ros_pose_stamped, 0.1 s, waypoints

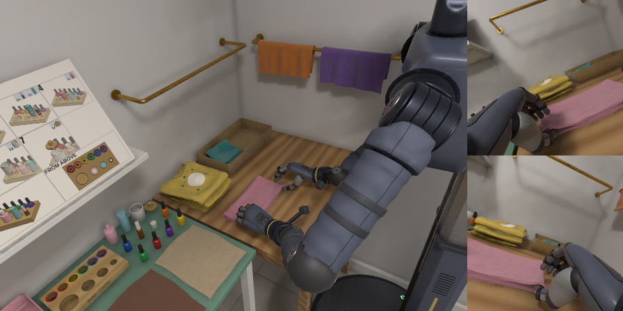R 448 -86 32, 63 18 -75, 77 -26 59, 30, tips 15 24 124, 21 69 125, 4 70 125, -12 70 122, -28 72 109. L 473 125 33, 50 -39 -77, -82 8 -57, 30, tips 15 -24 124, 21 -69 125, 4 -70 125, -12 -70 122, -28 -72 109. Base. Camera 95 819 858, 43 -70 -58, -88 -47 -8
right_pose: {position: {x: 0.4484, y: -0.0859, z: 0.0323}, orientation: {x: 0.726, y: 0.591, z: 0.323, w: 0.141}}
right_gripper: {position: 0.0299}
right_thumb: {thumb_x: 0.0155, thumb_y: 0.0244, thumb_z: 0.1241}
right_index: {index_x: 0.0210, index_y: 0.0691, index_z: 0.1251}
right_middle: {middle_x: 0.0042, middle_y: 0.0695, middle_z: 0.1250}
right_ring: {ring_x: -0.0122, ring_y: 0.0697, ring_z: 0.1218}
right_little: {little_x: -0.0279, little_y: 0.0720, little_z: 0.1093}
left_pose: {position: {x: 0.4725, y: 0.1248, z: 0.0329}, orientation: {x: -0.592, y: 0.731, z: -0.331, w: 0.075}}
left_gripper: {position: 0.0303}
left_thumb: {thumb_x: 0.0151, thumb_y: -0.0242, thumb_z: 0.1241}
left_index: {index_x: 0.0207, index_y: -0.0690, index_z: 0.1252}
left_middle: {middle_x: 0.0037, middle_y: -0.0699, middle_z: 0.1250}
left_ring: {ring_x: -0.0124, ring_y: -0.0698, ring_z: 0.1219}
left_little: {little_x: -0.0280, little_y: -0.0719, little_z: 0.1089}
base: {forward: 0.0000, left: 0.0000, turn_left: 0.000}

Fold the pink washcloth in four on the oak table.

right_pose: {position: {x: 0.4396, y: -0.0906, z: 0.0473}, orientation: {x: 0.764, y: 0.556, z: 0.302, w: 0.126}}
right_thumb: {thumb_x: 0.0154, thumb_y: 0.0243, thumb_z: 0.1241}
right_index: {index_x: 0.0210, index_y: 0.0698, index_z: 0.1251}
right_middle: {middle_x: 0.0036, middle_y: 0.0703, middle_z: 0.1247}
right_ring: {ring_x: -0.0130, ring_y: 0.0683, ring_z: 0.1218}
right_little: {little_x: -0.0279, little_y: 0.0722, little_z: 0.1094}
left_pose: {position: {x: 0.4587, y: 0.1400, z: 0.0479}, orientation: {x: -0.593, y: 0.731, z: -0.329, w: 0.073}}
left_thumb: {thumb_x: 0.0148, thumb_y: -0.0234, thumb_z: 0.1242}
left_middle: {middle_x: 0.0037, middle_y: -0.0699, middle_z: 0.1249}
left_ring: {ring_x: -0.0121, ring_y: -0.0700, ring_z: 0.1218}
